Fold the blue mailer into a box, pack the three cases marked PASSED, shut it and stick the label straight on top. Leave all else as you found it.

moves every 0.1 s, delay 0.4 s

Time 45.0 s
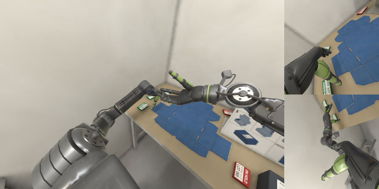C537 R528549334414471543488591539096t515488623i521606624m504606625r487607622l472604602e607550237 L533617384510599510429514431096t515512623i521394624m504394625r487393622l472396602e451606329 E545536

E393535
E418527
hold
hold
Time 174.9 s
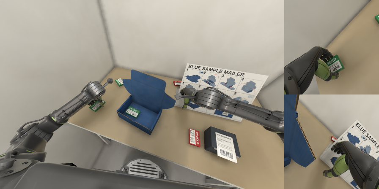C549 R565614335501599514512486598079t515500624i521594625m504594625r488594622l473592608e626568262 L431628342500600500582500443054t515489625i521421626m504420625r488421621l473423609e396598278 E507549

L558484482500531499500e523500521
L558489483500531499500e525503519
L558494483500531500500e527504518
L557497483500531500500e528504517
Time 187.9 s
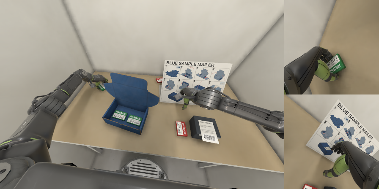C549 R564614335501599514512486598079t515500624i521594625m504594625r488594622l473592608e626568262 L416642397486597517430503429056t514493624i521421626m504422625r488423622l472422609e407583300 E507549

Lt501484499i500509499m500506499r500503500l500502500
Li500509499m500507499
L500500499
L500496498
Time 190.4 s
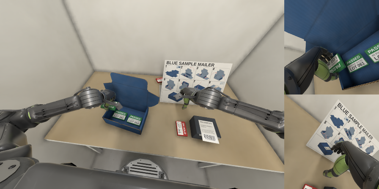C549 R565614335501599514512486598079t515500624i521594625m504594625r488594622l473592608e626568262 L460617330479597508476502403053t514490624i521422625m504422626r487427621l472426609e390582285 E507549

L515497493
hold
hold
hold
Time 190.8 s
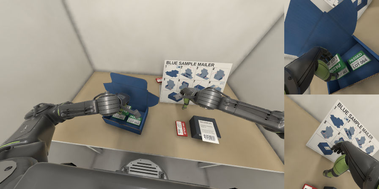C549 R564614335501599514512486598079t515500624i521594625m504594625r488594622l473592608e626568262 L477614323479597510468503405053t514491624i521422625m504422626r487427621l472426609e406589296 E507549

hold
hold
L499499499
hold
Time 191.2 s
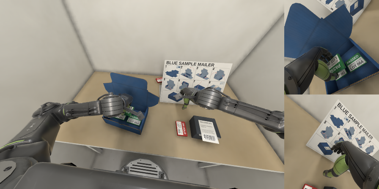C549 R564614335501599514512486598079t515500624i521594625m504594625r488594622l473592608e626568262 L479614322479597510467503406053t513491625i521423625m504422626r487427621l472426609e408590297 E507549

hold
L499500499
L500509499
L500521499
L500535498t500483498r501502500
L500543498e493513485
L500539498e495510488
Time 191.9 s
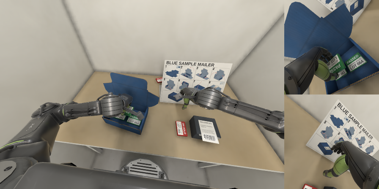C549 R564614335501599514512486598079t515500624i521594625m504594625r488594622l473592608e626568262 L479616322479597510467502406053t513491625i521423625m504422626r487427621l472426609e407590296 E507549

L500529499
L500518499
L500509499
hold
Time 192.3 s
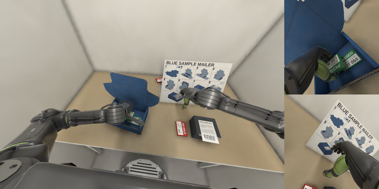C549 R564614335501599514512486598079t515500624i521594625m504594625r488594622l473592608e626568262 L479633322479597510467502406053t513490624i521422625m504422626r488427622l472426609e405596290 E507549

hold
Lt501484498
hold
L500499500t501488499i500506499m500505499
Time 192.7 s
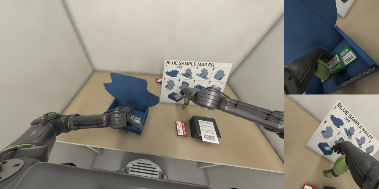C549 R564614335501599514512486598079t515500624i521594625m504594625r488594622l473592608e626568262 L479639322479597510467502406053t513490624i521422625m504422626r488427622l472426609e404597288 E507549

Lt500496500i500502500m500502500r500501500
L499499499t499501500i500499500m500499500r500499500l500499500
Lt499503500i500497500m500497500r500496500l500496500
Lt499505500i500495500m500495500r500494500l500494500
Lt500513500i500484500m500484500r500484501l500480498
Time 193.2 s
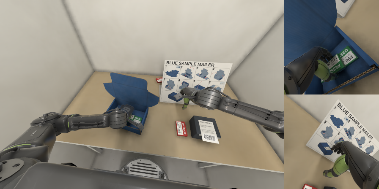C549 R564614335501599514512486598079t515500624i521594625m504594625r488594622l473592608e626568262 L479639322479597510467502406053t514491624i521422625m504422626r488427622l472426609e405597288 E507549

Lt501508500i500486500m500486500r500484500
Lt502504500m500490499r500486500
Lt501498500i500498499l500497499
L500498499
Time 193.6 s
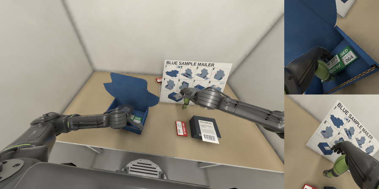C549 R564614335501599514512486598079t515500624i521594625m504594625r488594622l473592608e626568262 L479639322479597510467503406062t513495624i521418626m504418626r488422622l472421609e404597288 E507549

L500495499
L500487499
L499479498
L501468497500499499500
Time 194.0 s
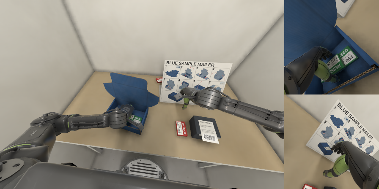C549 R564614335501599514512486598079t515500624i521594625m504594625r488594622l473592608e626568262 L479639322479597510467502406080t515501624i521406625m504406625r488406622l472405607e404597288 E507549

L506461495500498497500
L517463493501495494500e521497518
L527469491502493491500e533504519
L536477489503491488500e541512516
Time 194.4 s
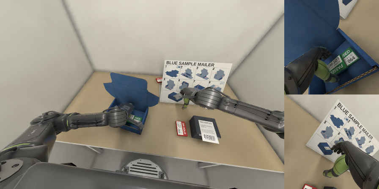C549 R564614335501599514512486598079t515500624i521594625m504594625r488594622l473592608e626568262 L479632321479597510467503406080t515501624i521406625m504406625r488406622l472405607e405595291 E507549

L538485488503490487500
L531491490503492490500
L520495493502495494500e520497510
L509497497501497497500e507490511
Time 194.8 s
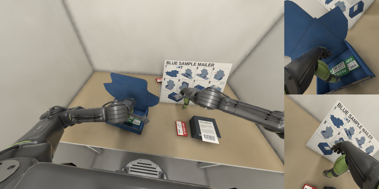C549 R564614335501599514512486598079t515500624i521594625m504594625r488594622l473592608e626568262 L488617318490599511476508403080t515501624i521406625m504406625r488406622l472405607e418597298 E507549

hold
hold
hold
hold
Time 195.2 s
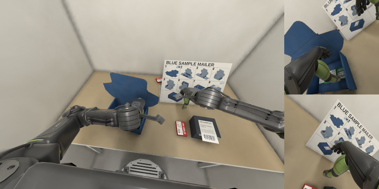C549 R564614335501599514512486598079t515500624i521594625m504594625r488594622l473592608e625568262 L500614315501599514487514402080t515501624i521406625m504406625r488406622l472405607e428598302 E507549

B493500500
B481500500
B468500501
B456500501
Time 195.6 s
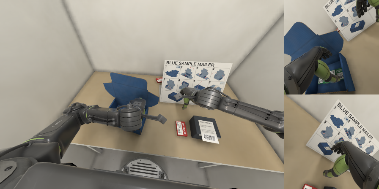C549 R564614335501599514512486598079t515500624i521594625m504594625r488594622l473592608e626568262 L501614315501599514488514402080t515501624i521406625m504406625r488406622l472405607e428597302 E507549

L499498494 B446500501
B440500500
B437500500
L499500502 B437500501
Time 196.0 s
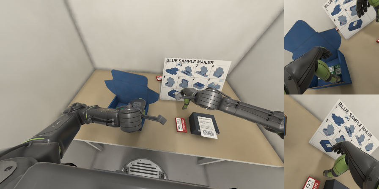C549 R564614333501599514512486598079t515500624i521594625m504594625r488594622l473592608e626567260 L500614314501599514488514402080t515501624i521406625m504406625r488406622l472405607e428597300 E507549

B439500501
B445500501
B454500501
B465500501
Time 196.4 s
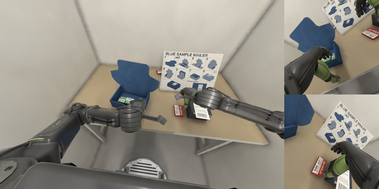C549 R564614335501599514512486598079t515500624i521594625m504594625r488594622l473592608e626568262 L501614315501599514488514402080t515501624i521406625m504406625r488406622l472405607e428598302 E507549

B477500500
B490500500
hold
hold
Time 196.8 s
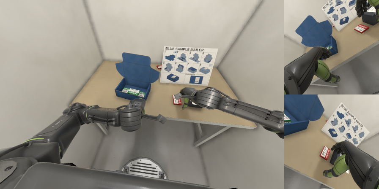C549 R564613336501599514512486598079t515500624i521594625m504594625r488594622l473592608e626568264 L501614316501599514488515402080t515501624i521406625m504406625r488406622l472405607e429598303 E507549

hold
hold
hold
hold
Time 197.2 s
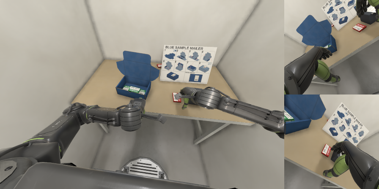C549 R564614335501599514512486598079t515500624i521594625m504594625r488594622l473592608e625568262 L501614315501599514488514402080t515501624i521406625m504406625r488406622l472405607e428598301 E507549

hold
hold
hold
L501493505501501500500
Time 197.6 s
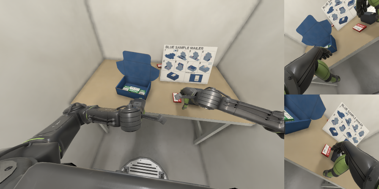C549 R564614335501599514512486598079t515500624i521594625m504594625r488594622l473592608e626568262 L501614315501599514488514402080t515501624i521406625m504406625r488406622l472405607e428598302 E507549

L504486512502502499500
L508477522504503499500
L511469532506504499500
L514464538507505498500
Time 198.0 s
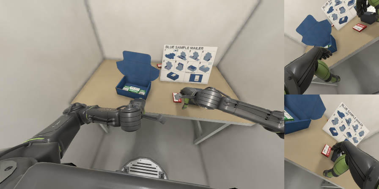C549 R564614335501599514512486598079t515500624i521594625m504594625r488594622l473592608e626568262 L501613316501599514487514402080t515501624i521406625m504406625r488406622l472405607e429597302 E507549

L514461540507505498500e504474515
L514460541508505498500e504473514
L515460541508505498500e505475512
L514462539507505498500
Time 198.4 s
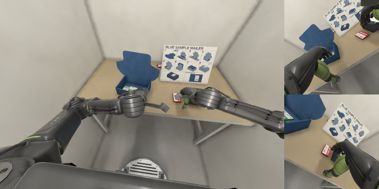C549 R564614335501599514512486598079t515500624i521594625m504594625r488594622l473592608e626568262 L505603327503598520483521404080t515501624i521406625m504406625r488406622l472405607e430592306 E507549

L512465535507505498500
L509474526506504498500
L505483517
L502492507502501499500
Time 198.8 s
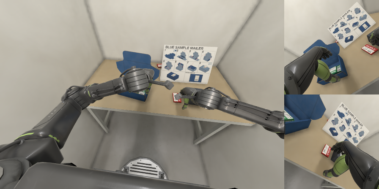C549 R564614335501599514512486598079t515500624i521594625m504594625r488594622l473592608e626568262 L513585348508595531476532408080t515501624i521406625m504406625r488406622l472405607e433579313 E507549

L500497501
hold
L498499499
hold
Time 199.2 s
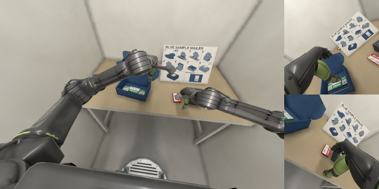C549 R564614335501599514512486598079t515500624i521594625m504594625r488594622l473592608e626568262 L516577356511593535473537411080t515501624i521406625m504406625r488406622l472405607e435575314 E507549

hold
hold
L498499499
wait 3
B501503500
B503512499
B507526497
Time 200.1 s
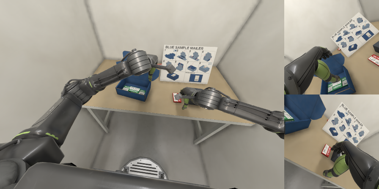C549 R564614335501599514512486598079t515500624i521594625m504594625r488594622l473592608e626568262 L516577356511593536473538412080t515501624i521406625m504406625r488406622l472405607e435575314 E507549

B511539495
B515549495
B517556494
B517559494
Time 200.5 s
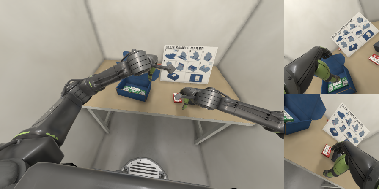C549 R563614335500599514512486598079t515500624i521594625m504594625r488594622l473592608e623568263 L515576357511593536472538412080t515501624i521406625m504406625r488406622l472405607e432575315 E507549

B517559493
B516556494
B514549495
B511540496
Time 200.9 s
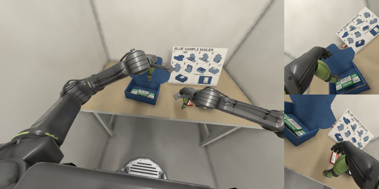C549 R564614335501599514512486598079t515500624i521594625m504594625r488594622l473592608e626568262 L515577357512593536473538411080t515501624i521406625m504406625r488406622l472405607e434575314 E507549

B509529497
B505515498
hold
hold
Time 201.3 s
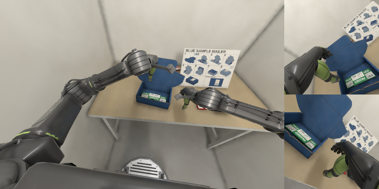C549 R565614334502599514512486598079t515500624i521594625m504594625r488594622l473592608e627568261 L516577356512593536473538411080t515501624i521406625m504406625r488406622l472405607e436575314 E507549

hold
hold
hold
hold
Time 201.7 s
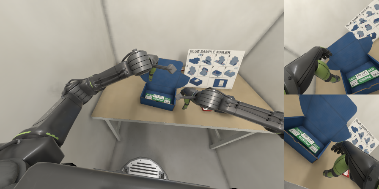C549 R565614334501599514512486598079t515500624i521594625m504594625r488594622l473592608e626568261 L516577356511593536472538412080t515501624i521406625m504406625r488406622l472405607e435575314 E507549

hold
hold
hold
hold
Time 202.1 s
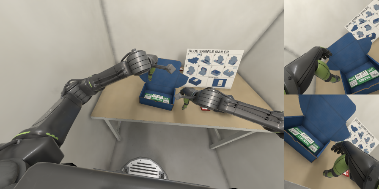C549 R564614335501599514512486598079t515500624i521594625m504594625r488594622l473592608e626568262 L516577356511593536473538411080t515501624i521406625m504406625r488406622l472405607e435575314 E507549

R504495501501501504500t500514500i500487500m500488500r500489500l500487501 L502497505t500488500i500514500m500512500r500510500l501511502
R511491503501503509500 L506493512
R521485505502506517500t500513500i500488500m500488500r500489500l500488501 L515488521501500500500t500488500i500513500m500512500r499510499l500511501
R529480507504508523500t500511500i500488500m500488500r500488500 L522484529503500500500t500490500i500512500m500512500r499511499l500511500
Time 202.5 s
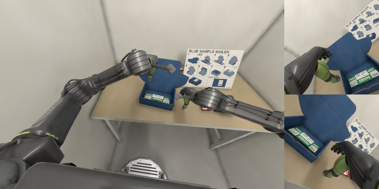C549 R564614335501599514512486598079t515500624i521594625m504594625r488594622l473592608e625568262 L516577356511593536473538411080t515501624i521406625m504406625r488406622l472405607e435575314 E507549

R535477508504510527500t500499500i500499500m500499500r500493500l500499500 L526482535503499499500t500490500i500505500m500511500r500512500l500505500
R535476509504510529500t500505500i500497500m500499500r500494500l500497500 L527483536503499499500t500491500i500505500m500505500r500505500l500505500
R531477514505509529500t500502500i500496500m500495500r500496500 L522490533503500499500t500497500i500503500m500504500r500505500l500503500
R525479521506508528500i500495500m500495500l500496500 L515501527t500497500
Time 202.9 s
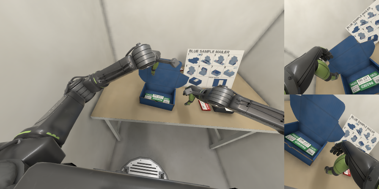C549 R572608337480596518523487596050t515514624i521579625m504580625r488581622l473579610e631565250 L522572365511592537473539412051t515487624i521422625m504420625r487418621l472419609e442571316 E507549

R516482535506507527500t500504500i500496500m500495500 L508511520t501498499i500501500
R507487546507506526500i500498500m500499500 L505516513t501500500i500499500m501500500e505503499
R497494547506504522500t501511498i500495499m500497499e490514532 L502515508t500499500i500500501
R490500541505503516500t500502500i500498500m500499500e488513533 L500509504
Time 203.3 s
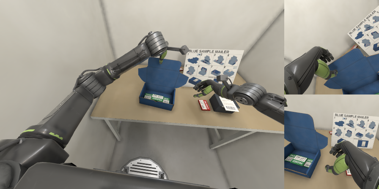C549 R584599344445578529540493592041t515518624i521573625m504574625r488573622l473576609e634561238 L531569380512591540473541413037t515480625i521428625m504427625r487427621l473425609e452566317 E507549

R482506529504501509500t501508499i500496499m500497499 L499504500i500501500
R478511518502501504500t500496501i500503500m500500501 Lm499500500
R480510509
R486506505i500503501
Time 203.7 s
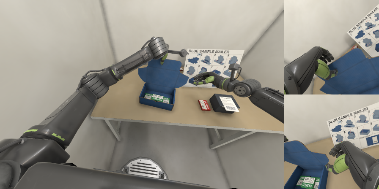C549 R584595363425553539546500589030t515525623i521569625m504572625r488573622l473574609e631566249 L533575384512591540474542413035t515478624i521428626m505428625r487428621l473425609e453568316 E507549

R492503502
hold
hold
hold
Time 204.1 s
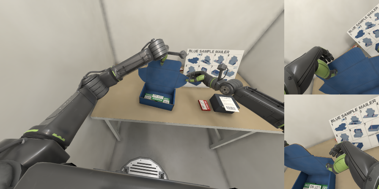C549 R578598369423550541547500588034t515523624i521571625m504572626r488573622l473574609e628570255 L533576384512591540474542413035t515478624i521428625m504428625r487428621l473426609e454568316 E507549

hold
hold
R497498498
hold
R498498499
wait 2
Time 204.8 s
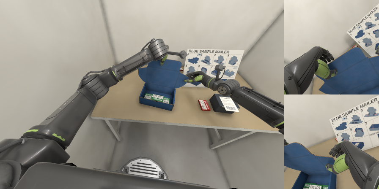C549 R577599370424550541547500588035t515522624i521572626m504572626r488573622l473574609e627571257 L533575384512591540474542413035t515478624i521428625m504428625r487428621l473426609e454568316 E507549

L498499498t500495500i500505500m500505500r500505500l500505500
hold
L498499498i500505500m500505500r500505500l500505500
Lt500496500i500505500m500505500r500505500l500505500
L498499499t500496500i500505500m500505500r500505500l500505500
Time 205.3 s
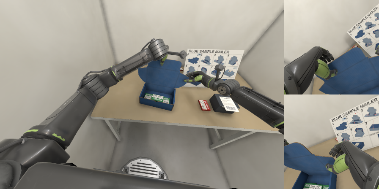C549 R576599370424550541547500588035t515522624i521572626m504572626r488573622l473574609e627571257 L533575384512591540474542413033t515477624i521429625m504428625r487429621l473426609e453568316 E507549

Lt500496500i500505500m500505500r500505500l500505500
Lt500496500i500505500m500505500r500505500l500505500
Lt500496500i500505500m500505500r500505500l500505500
L498499497503500499500t500496500i500505500m500505500r500505500l500505500
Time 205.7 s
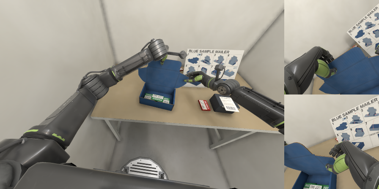C549 R576599370424550541547500588035t515522624i521572626m504572626r488573622l473574609e627571257 L533576384512591540474542413020t515471624i521436625m504435625r487435621l472433609e453568316 E507549

L498500495505500498500t500496500i500505500m500505500r500505500l500505500
L497501493508500497500t500496500i500505500m500505500r500505500l500505500
L496502491510500497500t500496500i500506500m500505500r500505500
L496502491510500497500t500501500m500505500r500505500l501500500
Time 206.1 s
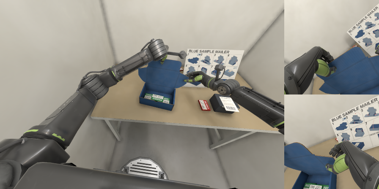C549 R576599370424550541547500588035t515522624i521572626m504572626r488573622l473574609e627571257 L533576383512590542474543414010t515467624i521442626m504441625r487441622l472439609e453569316 E507549

L496503491510500496500t501490497i500505498m500502499r500505500l501503499
L496504492511500496500t502479491i499510494m501503497r501503499
L496506492511499496500t503470487i499514493m501504496r501504498
L496506492511499496500t503472488i499512495r501505498
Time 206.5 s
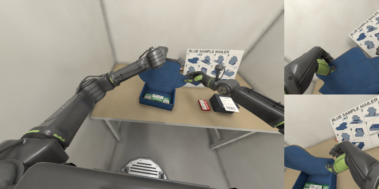C549 R576599370424550541547500588035t515522624i521572626m504572626r488573622l473574609e627571257 L532576381516583553475555421003t515465625i521446626m504447626r487447622l472442610e448574315 E507549

L496506492512499496500i499512495m500506497
L496507493512499496500t503475489r501506497l500504499
L496509494512499496500r501507497
L496511495511499496500i499513494
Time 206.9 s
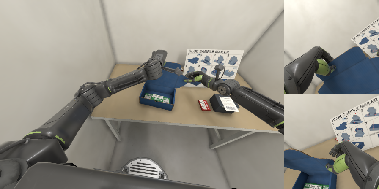C549 R576599370424550541547500588035t515522624i521572626m504572626r488573622l473574609e627571257 L531577378520573566479569431000t515462624i521448625m504447624r487447622l472441610e444581313 E507549

L496512495511499496500e495516492
L496515496511499496500e496516491
L497517496511499496500e497518489
L497518497511499496500e499518489
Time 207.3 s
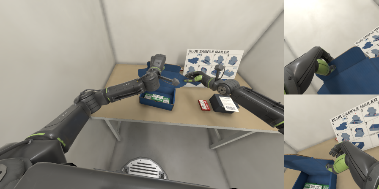C549 R576599370424550541547500588035t515522624i521572626m504572626r488573622l473574609e627571257 L531578375524559577482581444000t515461623i521448625m504448624r487447622l472442610e441588310 E507549

L497518497511499495500r502508496
L497518498511499495500
L497519499511499496500
L497519500511499496500
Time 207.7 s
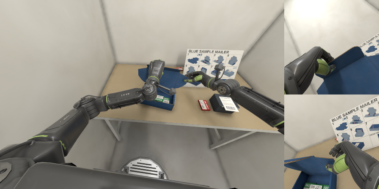C549 R577599370424550541547500588035t515522624i521572626m504572626r488573622l473574609e627571258 L530582373526543586486590459000t516460623i522448625m504447624r487448622l472444609e439595306 E507549

L498518500510499496500
L498518500510499496500
L498518501510500497500
L498512501506500498500
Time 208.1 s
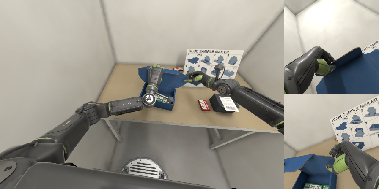C549 R576599370424550541547500588035t515522624i521572626m504572626r488573622l473574609e627571258 L530587372528528592491596473000t516461623i522449625m504448624r487448622l472445609e439599303 E507549

L498507501
hold
hold
hold
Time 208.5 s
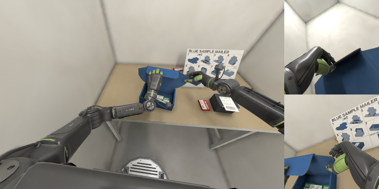C549 R576599370424550541547500588035t515522624i521572626m504572626r488573622l473574609e627571257 L530592372529511595496599489000t516462624i522449624m504448624r487449621l472445609e442603300 E507549

Lm501505498r501506497e502505496
L498504501e504516486
L498503501e507524478
L498503501e510526474
L497503502e513524473
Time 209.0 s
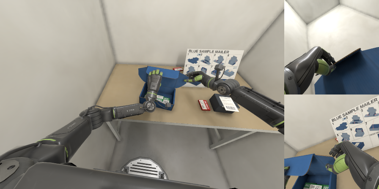C549 R576599370424550541547500588035t515522624i521572626m504572626r488573622l473574609e627571258 L530593372529511595496599490000t516462624i522449624m504448624r487449621l472445609e443604300 E507549

Le516522473
L497503502499499500500e518520473
Le520518473
L496504502e521515474
